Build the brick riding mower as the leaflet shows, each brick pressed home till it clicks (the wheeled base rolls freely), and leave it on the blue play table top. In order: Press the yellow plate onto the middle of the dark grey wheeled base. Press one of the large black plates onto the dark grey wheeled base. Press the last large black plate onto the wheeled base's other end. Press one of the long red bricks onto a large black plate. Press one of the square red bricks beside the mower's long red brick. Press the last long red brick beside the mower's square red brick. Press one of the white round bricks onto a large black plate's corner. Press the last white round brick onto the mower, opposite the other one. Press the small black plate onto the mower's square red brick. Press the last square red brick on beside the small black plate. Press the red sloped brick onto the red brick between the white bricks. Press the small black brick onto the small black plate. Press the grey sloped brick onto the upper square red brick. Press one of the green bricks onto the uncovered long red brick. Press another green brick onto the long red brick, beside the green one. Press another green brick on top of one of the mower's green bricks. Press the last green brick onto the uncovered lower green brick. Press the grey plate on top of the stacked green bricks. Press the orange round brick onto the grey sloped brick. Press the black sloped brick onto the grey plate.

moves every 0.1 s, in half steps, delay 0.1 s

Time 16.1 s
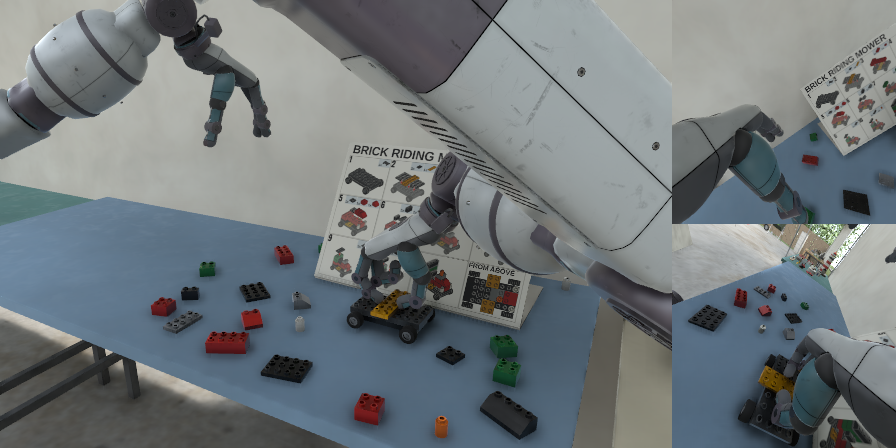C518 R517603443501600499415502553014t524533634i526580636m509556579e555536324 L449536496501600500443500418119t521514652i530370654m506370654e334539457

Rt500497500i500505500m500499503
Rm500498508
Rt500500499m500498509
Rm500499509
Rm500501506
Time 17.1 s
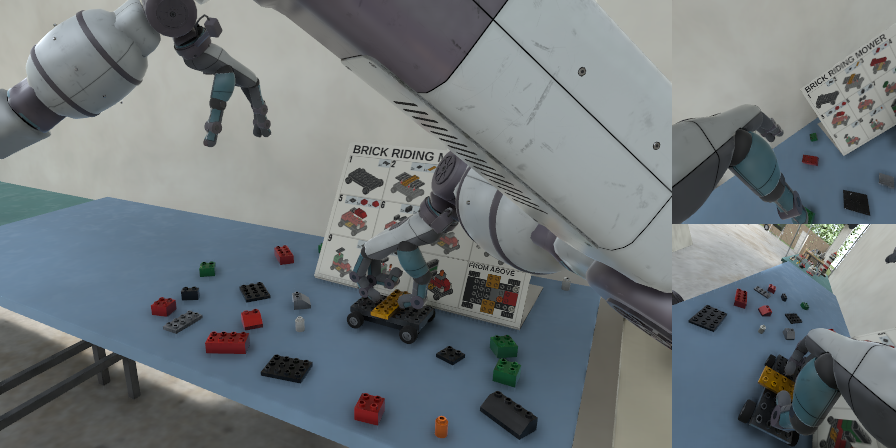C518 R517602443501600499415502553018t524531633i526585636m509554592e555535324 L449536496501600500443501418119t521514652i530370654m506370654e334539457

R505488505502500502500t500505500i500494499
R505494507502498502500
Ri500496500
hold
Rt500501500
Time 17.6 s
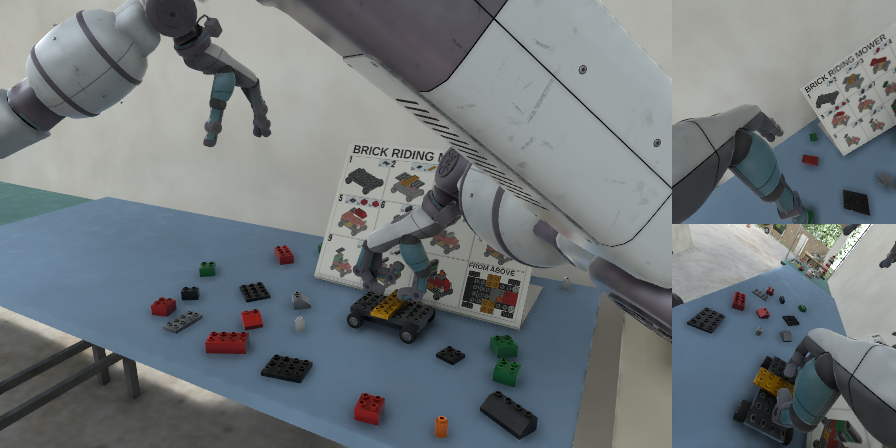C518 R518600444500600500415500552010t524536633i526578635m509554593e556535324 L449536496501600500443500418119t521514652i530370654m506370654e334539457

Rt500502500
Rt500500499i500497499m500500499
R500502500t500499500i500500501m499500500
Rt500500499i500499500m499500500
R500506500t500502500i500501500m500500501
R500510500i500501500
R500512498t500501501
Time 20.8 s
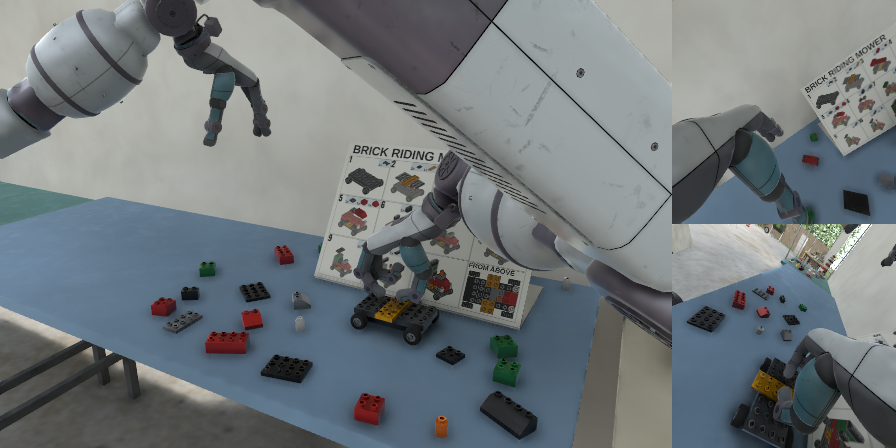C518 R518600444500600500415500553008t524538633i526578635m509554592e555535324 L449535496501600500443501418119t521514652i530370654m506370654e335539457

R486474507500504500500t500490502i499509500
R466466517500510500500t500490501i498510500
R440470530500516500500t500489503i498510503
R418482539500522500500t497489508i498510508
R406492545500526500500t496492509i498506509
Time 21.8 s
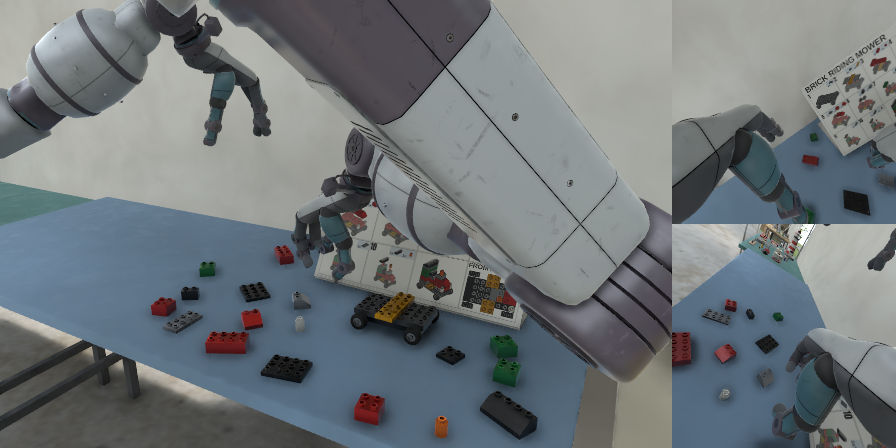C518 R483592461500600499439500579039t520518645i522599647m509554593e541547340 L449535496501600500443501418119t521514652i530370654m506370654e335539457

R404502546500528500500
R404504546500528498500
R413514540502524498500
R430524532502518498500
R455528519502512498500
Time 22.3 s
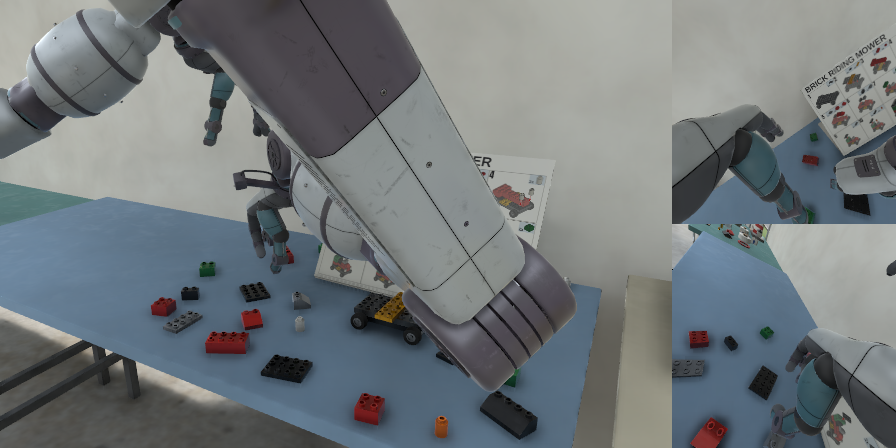C518 R459594473500600499460500592041t522516646i522600647m509554593e522558352 L448535496501600500443500418119t521514652i530370654m506370654e335539457

R480528508502506500500
R498520502
R500510500
hold
hold
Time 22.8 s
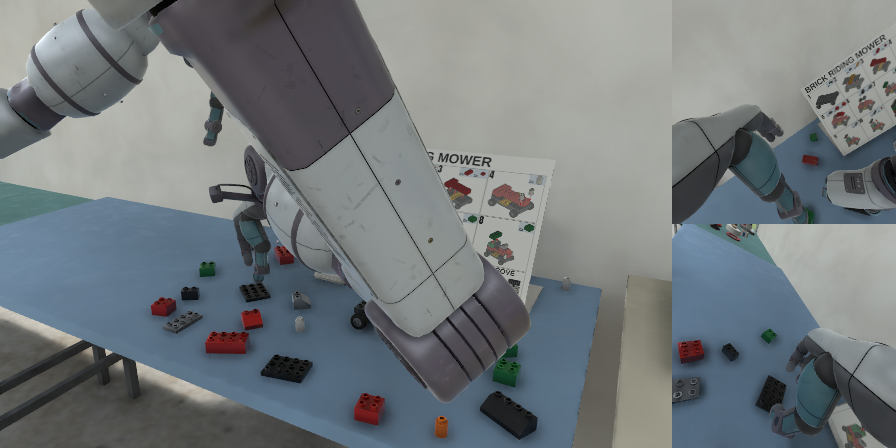C518 R455599475500600500464500593041t522516646i522600647m509554593e518560352 L449535496501600500443501418119t521514652i530370654m506370654e335539457

hold
hold
R500502498
R500508500
R498518502
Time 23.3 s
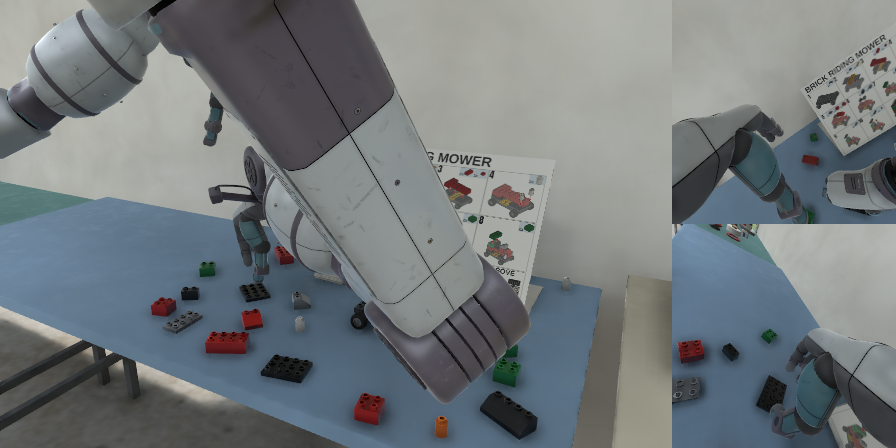C518 R455599475500600500464500593041t522516646i522600647m509554593e518560352 L449535496501600500443501418119t521514652i530370654m506370654e334539457

R496530501
R496540501500502498500e495506497
R498536502e497504497
R500522500500500500500e497502497
R502510500
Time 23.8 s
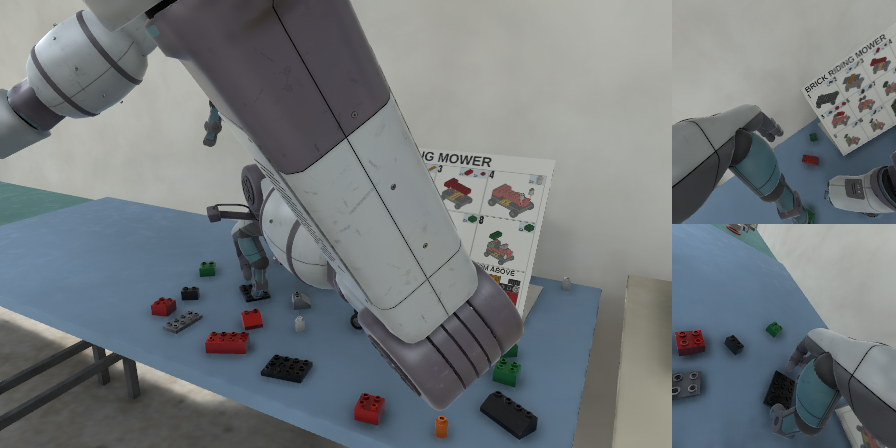C518 R454607475500600500464500593041t522516646i522600647m509554593e517561351 L449535496501600500443501418119t521514652i530370654m506370654e335539457

hold
hold
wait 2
R500504498
R500508498
R500510500
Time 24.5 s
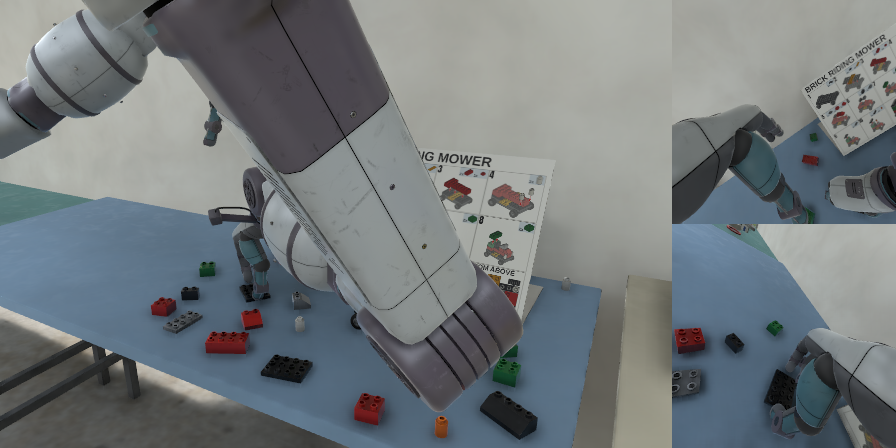C518 R454609475500600500464500593041t522516646i522600647m509554593e517561351 L449535496501600500443501418119t521514652i530370654m506370654e334539457

R500508500
R500500500
hold
hold
hold
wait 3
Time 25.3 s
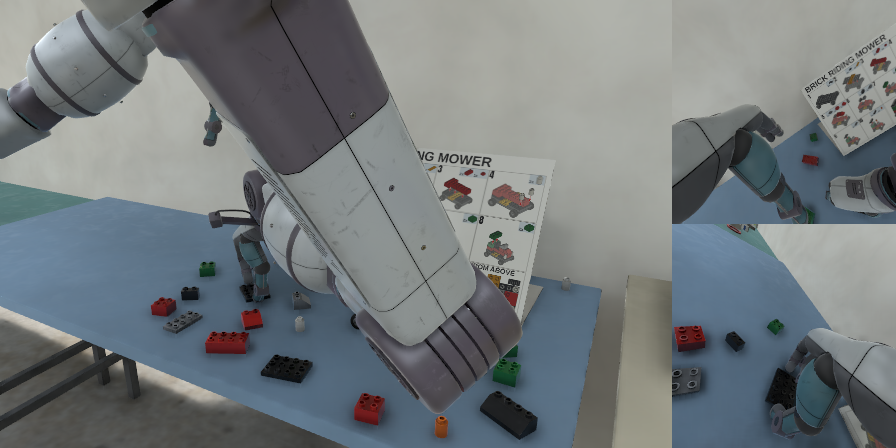C518 R454609475500600500464500593040t522517645i522599646m509554593e516562351 L449535496501600500443501418119t521514652i530370654m506370654e334539457

Rt501502497i501498497
R500502500t502505492i502495492
R500506500i501496494
R500508500t500503500i500498500m500500499
R500506500t500501498i500500498m500500501
Rt500502500i500498499m500500499
Rt501504498i501496498m500500498
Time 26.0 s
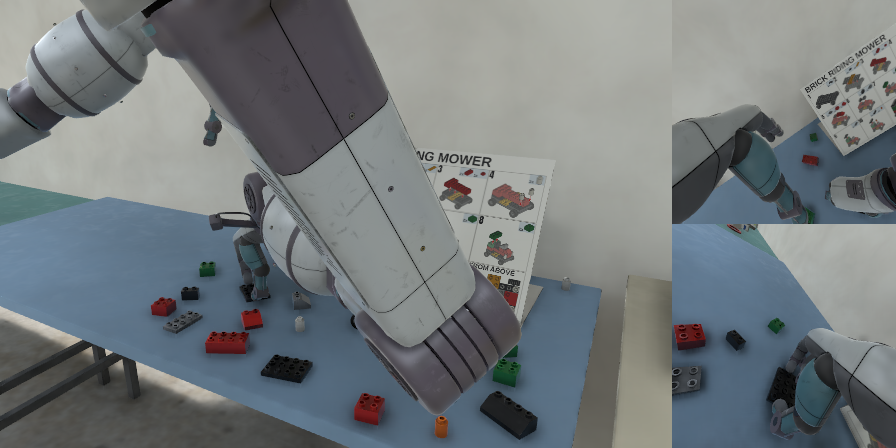C518 R454610475500600500464500593033t523522639i523595640m509554593e516562351 L449535496501600500443501418119t521514652i530370654m506370654e334539457

R500502500m500499496
Rt501505499i501495499m500500496
Rm500500496
Rt500506499i501494498m500500496
Rt500507499i501493498m500500496
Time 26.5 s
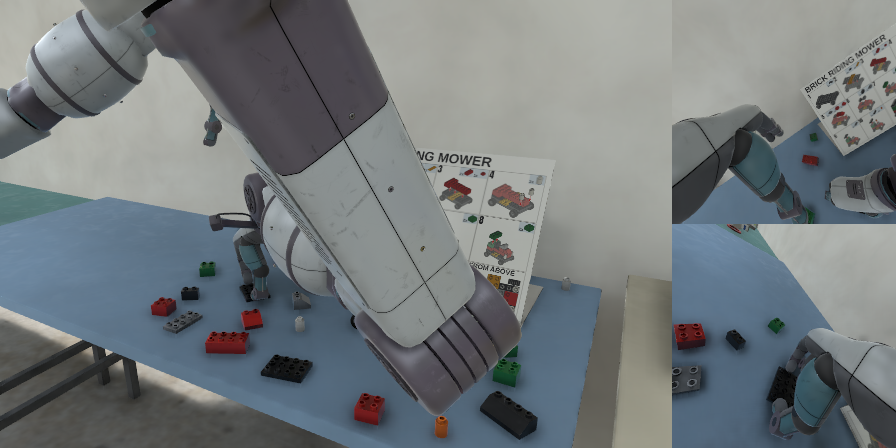C518 R454610475500600500464500593033t524521639i524594640m509554587e516562350 L449535496501600500443501418119t521514652i530370654m506370654e334539457

Rt500508498m500500496
R500498500
R500484500t500509498i501491498m500501497
R507468495500502500500
R537452482500512500500t500510498m500501497
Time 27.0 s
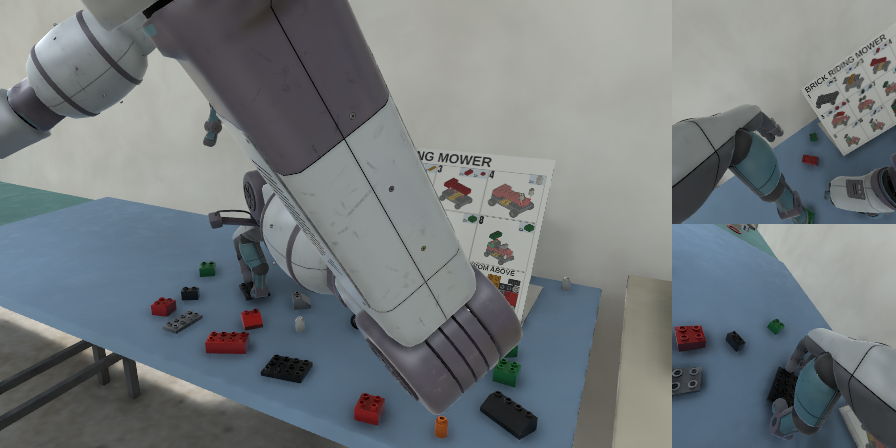C518 R455607475500600500465500594033t523522639i524594640m509555581e517561350 L449535496501600500443501418119t521514652i530370654m506370654e334539457

R569448464500524500500
R597458450500534500500
R611474441500542500500
R618482438498544500500e532498413
R618484438498544500500e531494417
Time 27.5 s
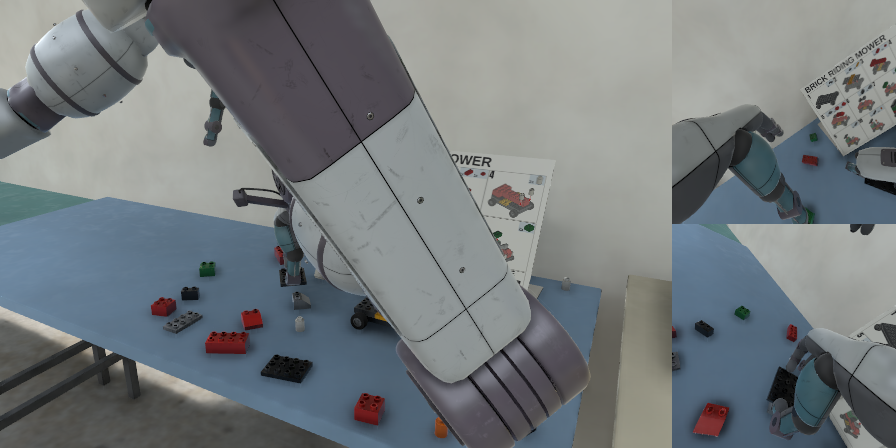C518 R481597461500600500496500600033t523522639i524594640m509556579e526561331 L449535496501600500443501418119t521514652i530370654m506370654e334539457

R618484438498546500500e526492420
R619488436498546500500e521494423
R620486438498544498500e520490427
R618490438498544498500e517488432
R613492441498540498500e516486438
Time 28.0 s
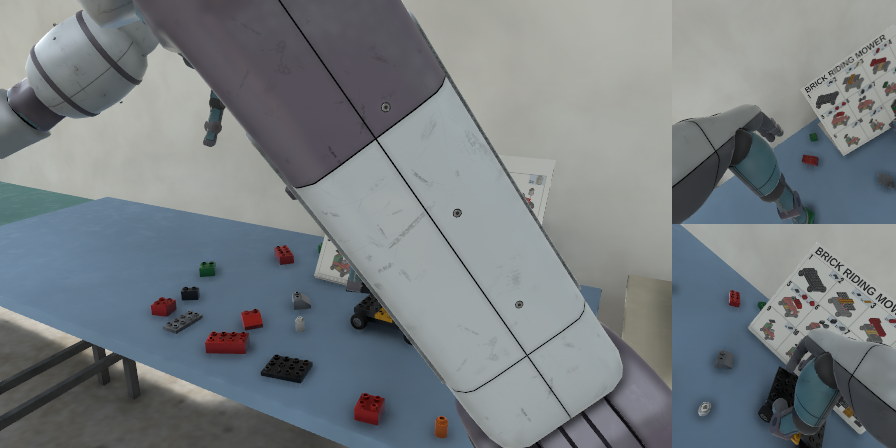C518 R512593445499600500537500593033t523522639i524594640m509556579e532558310 L449535496501600500443501418119t521514652i530370654m506370654e334539457

R600500446498534498500e514486446
R567512464498522498500
R537520482498510498500
R513516495
R504506501500502500500
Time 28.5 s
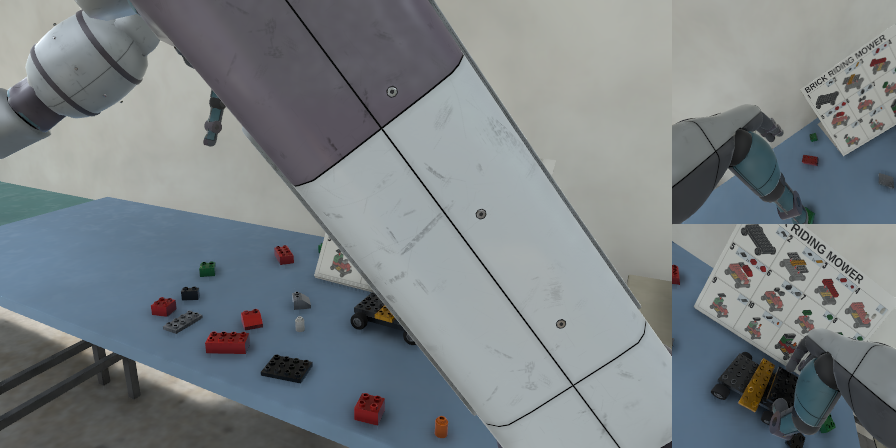C518 R528595436500600500553500585033t523522639i524594640m509556579e534556301 L449535496501600500443501418119t521514652i530370654m506370654e334539457

R500500500
hold
R500500500
hold
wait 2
R500508502502500500500
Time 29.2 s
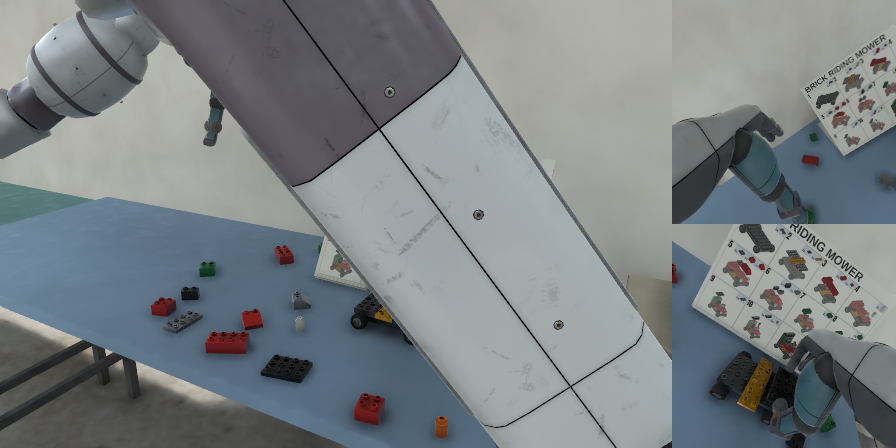C518 R528595436500600500553500585033t523522639i524594640m509556579e533557301 L449535496501600500443501418119t521514652i530370654m506370654e335539457

R502518502502502500500
R502524502502502500500
R500524500
R498516500
hold
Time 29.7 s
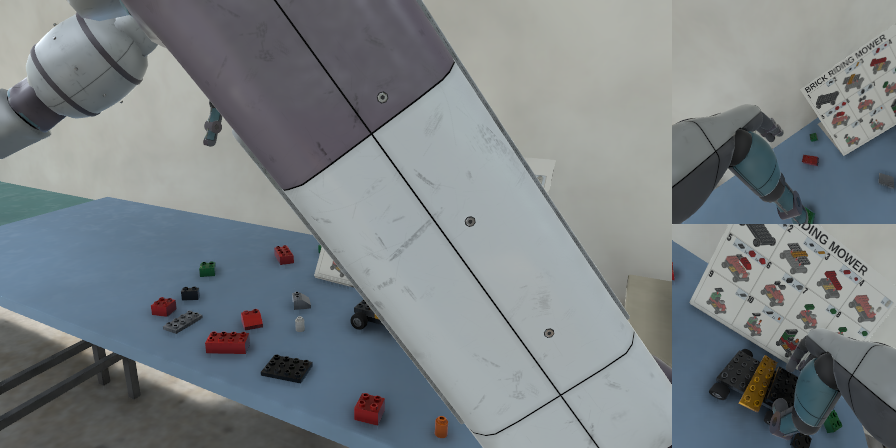C518 R528600437499600501554499584033t523522639i524594640m509556579e531558300 L449535496501600500443500418119t521514652i530370654m506370654e335539457

hold
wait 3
R498500502
hold
R498502502
R500506500
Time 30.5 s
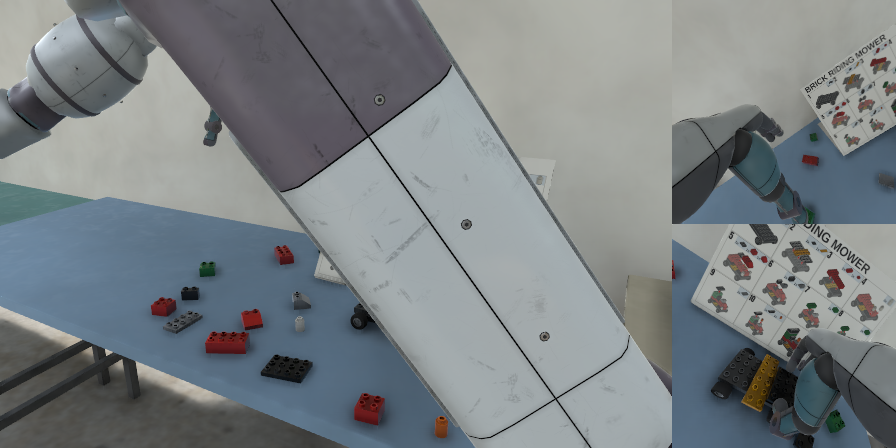C518 R528600437500600501554499584033t523522639i524594640m509556579e531558301 L449535496501600500443501418119t521514652i530370654m506370654e335539457

R500508500
hold
hold
hold
hold
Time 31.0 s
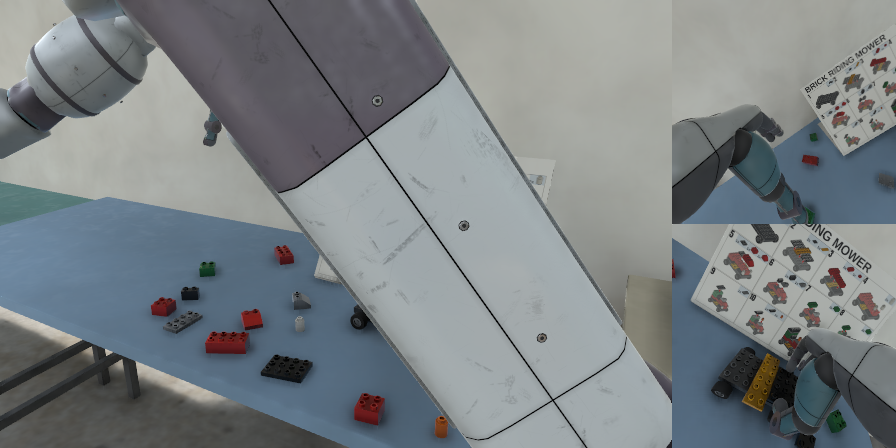C518 R528601437500600501554499584033t523522638i524594640m509556579e531558300 L449535496501600500443501418119t521514652i530370654m506370654e334539457

hold
Rt500508499i501492498m500500499
Rt500503499i500497499
R500500500t500500501i500500501m500500501
Rt500499501i500501501m500500501
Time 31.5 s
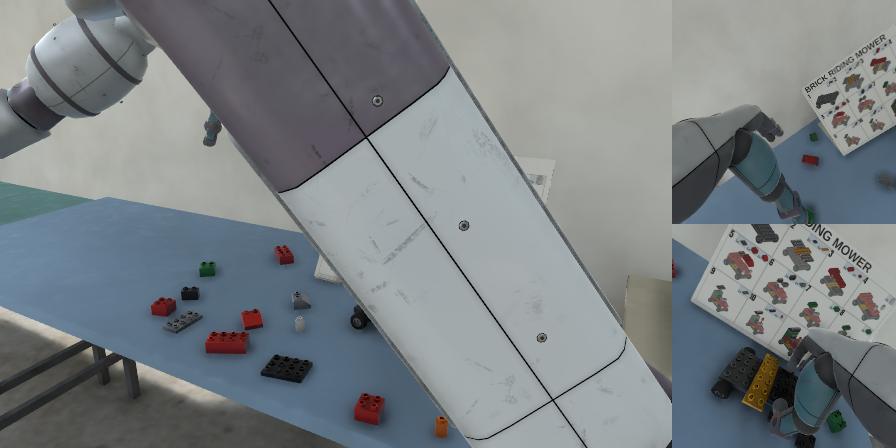C518 R528601437500600501554499584033t523522639i523595640m509556579e531558300 L449535496501600500443500418119t521514652i530370654m506370654e334539457

Rt499499503i500501503
Rt498498503i499502503
Rt498498504i499502504
Rt498498503
Ri500501502
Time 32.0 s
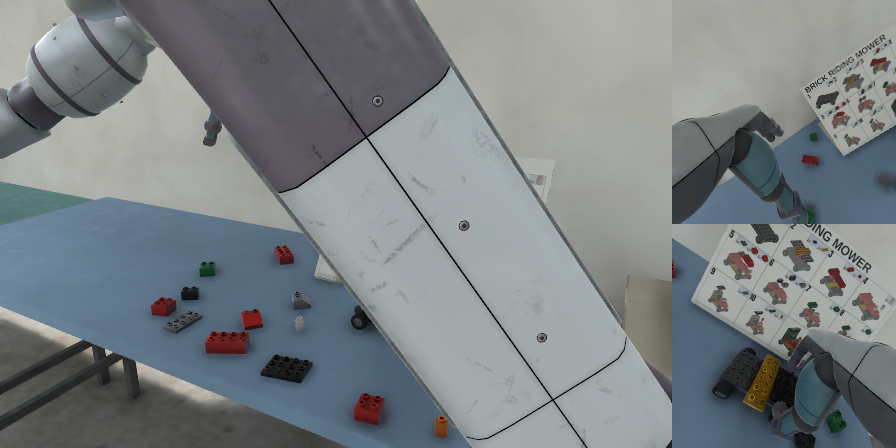C518 R528601437500600501554499584038t521518643i522598645m509556580e531558300 L449535496501600500443501418119t521514652i530370654m506370654e335539457

Ri500500501
R500500500t501500500
R500492500i500499500
R500482500t502501500m500499510
R504480499t501505499i500495499m500499512
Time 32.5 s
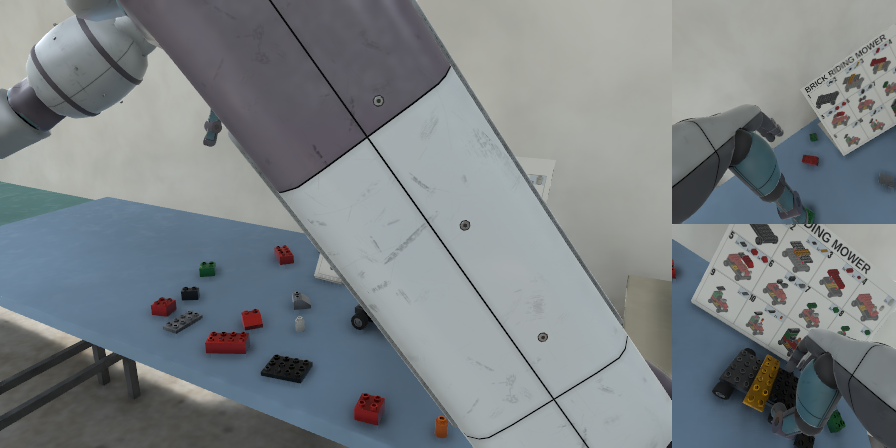C518 R528599437500600501554499584038t522518644i523598646m509555582e531558301 L449535496501600500443501418119t521514652i530370654m506370654e335539457

R508486500498498500500t501506499i500495499m500499507
R506494499t501500496i501500496m500500505
R502498500498500500500t502501491i502499491
R500500500t502504491i502496491
R500500500t501506494i501497494
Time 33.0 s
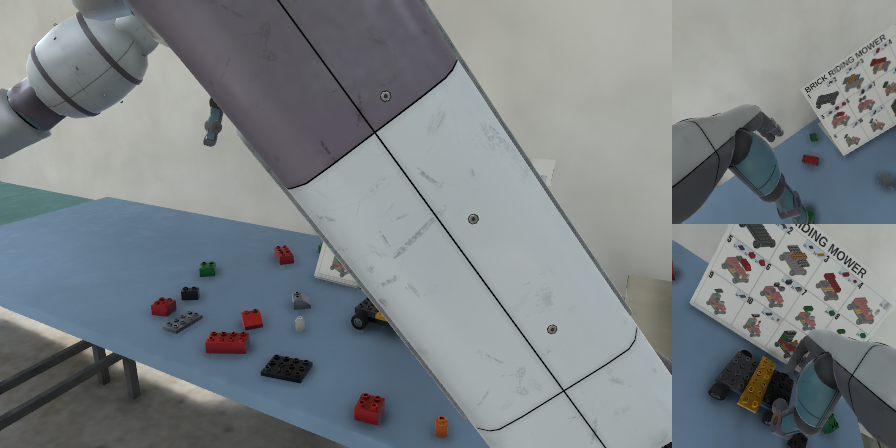C518 R529598437500600500553500585030t524524636i525592637m509554593e533557301 L449535496501600500443500418119t521514652i530370654m506370654e335539457

R500502500t500503498i500496498
R500504500i500496500
R500506500
R500506500t500502500
R500506500t500502499i500499499
